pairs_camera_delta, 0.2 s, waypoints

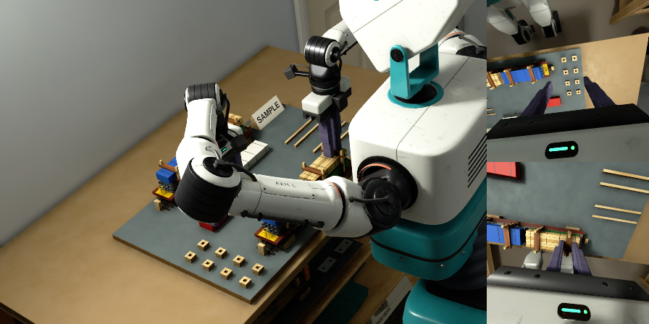R 208 -32 1855, 15 80 59, 61 -54 58, 21. L -35 91 1621, 15 80 59, -61 54 -58, 80. Base. Camera 1203, -15 -80 -58

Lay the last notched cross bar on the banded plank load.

R: position x=+0 y=-2 z=-1 grip=+6 | L: rotation rx=+0.0 ry=+0.1 rz=-0.1
